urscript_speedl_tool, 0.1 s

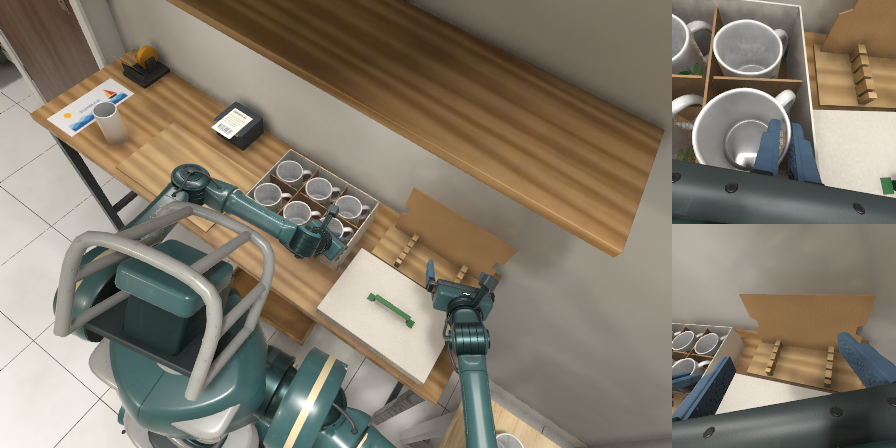R 366 851 392, 18 47 86, 98 0 -21, 110. L 123 1044 566, 47 75 46, 70 0 -72, 10. Base. Camera 1149, 9 86 50, 99 -11 0

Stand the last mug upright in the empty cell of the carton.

speedl(in_tool([0.000, 0.000, 0.000, 0.00, 0.00, 0.00]), a=5) # right
rq_move(0) # right
speedl(in_tool([-0.030, 0.000, 0.033, 0.00, 0.00, 0.00]), a=5) # left
rq_move(255) # left
set_base([0.000, 0.000, 0.00])
